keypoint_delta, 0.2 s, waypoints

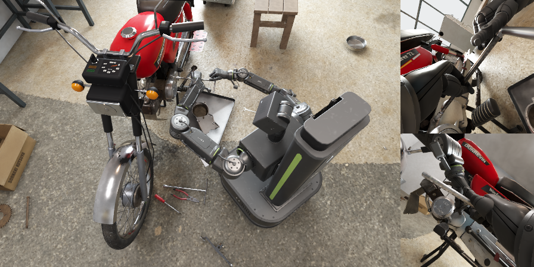R -36 1210 1021, -84 54 -3, -54 -84 2, 0, tips 55 81 66, 19 35 49, 4 41 52, -10 35 39, -24 36 40. L -113 1203 1016, -24 91 35, -16 32 -93, 0, tips 10 -47 98, 17 -26 95, 5 -38 50, -8 -36 47, -18 -35 43. Base. Camera 1551, -7 88 47, 100 7 0

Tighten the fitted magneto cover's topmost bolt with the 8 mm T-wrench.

R498502505503504501498496501t499499502i500503499m500501496r500502500l500501500 L499501504501500500501500500t510474482i507526469m500500503r500500500l500501500 B500500500
